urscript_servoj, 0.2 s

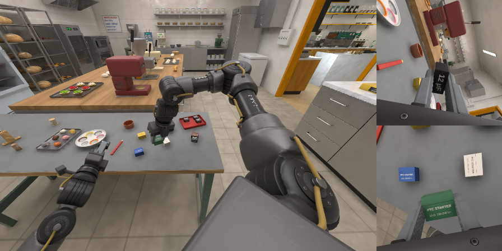R joints 112 49 -111 114 -66 -4 -14, 553 -302 958, 34 12 -93, -16 -97 -18, 44. L joints 46 10 -63 91 10 -28 -80, 670 -96 979, 78 -63 0, -32 -39 87, 19. Torso joints 680. Camera 111 -63 1392, 56 -58 -59, -72 -69 0
servoj([1.9534, 0.8545, -1.9288, 1.9969, -1.1504, -0.0632, -0.2431]) # right
rq_move(152) # right
servoj([0.8079, 0.1695, -1.0928, 1.5958, 0.1682, -0.4843, -1.3956]) # left
rq_move(212) # left
set_torso([0.680])

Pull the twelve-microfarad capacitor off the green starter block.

servoj([1.9931, 0.9588, -1.9946, 2.1296, -1.1944, -0.0772, -0.3785]) # right
rq_move(175) # right
servoj([0.8083, 0.1689, -1.0927, 1.5946, 0.1683, -0.4848, -1.3954]) # left
rq_move(255) # left
